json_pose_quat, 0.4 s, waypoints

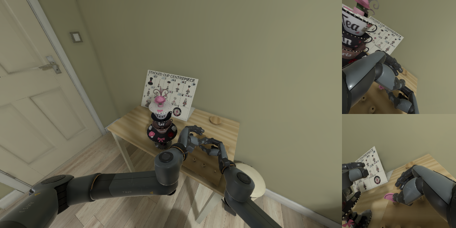R 475 -219 811, 70 62 -35, 67 -74 5, 20, tips 17 29 123, 25 65 124, 6 65 125, -13 40 67. L 446 -182 917, 19 -92 -35, -98 -17 -8, 20, tips 17 -29 123, 25 -65 125, 6 -66 125, -13 -40 67. Base. Head -6 39. Camera 135 -10 1298, 78 -9 -62, -11 -99 0
{"right": {"position": [0.475, -0.219, 0.811], "rotation": [0.187, -0.760, -0.310, -0.539], "gripper": 0.020, "thumb": [0.017, 0.029, 0.123], "index": [0.025, 0.065, 0.124], "middle": [0.006, 0.065, 0.125], "ring": [-0.013, 0.040, 0.067]}, "left": {"position": [0.446, -0.182, 0.917], "rotation": [0.340, 0.615, -0.545, 0.457], "gripper": 0.020, "thumb": [0.017, -0.029, 0.123], "index": [0.025, -0.065, 0.125], "middle": [0.006, -0.066, 0.125], "ring": [-0.013, -0.040, 0.067]}, "base": [0.000, 0.000, 0.000], "head": [-0.112, 0.673]}

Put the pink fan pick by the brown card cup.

{"right": {"position": [0.496, -0.196, 0.796], "rotation": [0.187, -0.757, -0.314, -0.541], "thumb": [0.017, 0.029, 0.124]}, "left": {"rotation": [0.340, 0.614, -0.546, 0.457], "gripper": 0.021, "thumb": [0.017, -0.028, 0.123], "middle": [0.006, -0.065, 0.125]}}
